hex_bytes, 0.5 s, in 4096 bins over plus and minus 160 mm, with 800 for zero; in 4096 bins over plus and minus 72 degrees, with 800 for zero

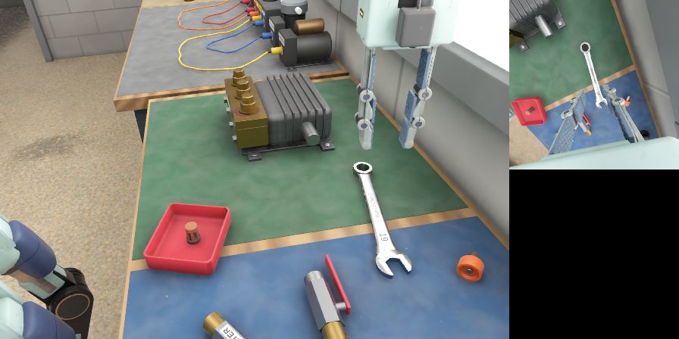R 160 276 461, 0 100 0, 100 0 -4, 40. Base. Camera 1275, -3 58 81, 100 6 0

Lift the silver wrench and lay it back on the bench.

8027FD7E6800800800B54800800800
